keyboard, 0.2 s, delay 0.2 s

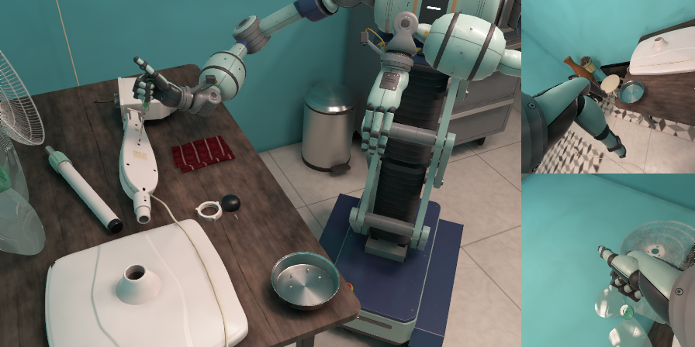R -312 700 1158, -45 -30 -84, -79 -30 53, 0, tips 69 93 80, 22 40 61, 5 38 59, -12 35 54. L 240 683 959, 0 100 0, 37 0 93, 96, tips 15 12 123, 21 -106 124, 4 -106 125, -13 -107 122. Camera 982, 0 64 77, 100 0 0

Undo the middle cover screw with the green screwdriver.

R> a13 r2 w25 k6 e20 l2
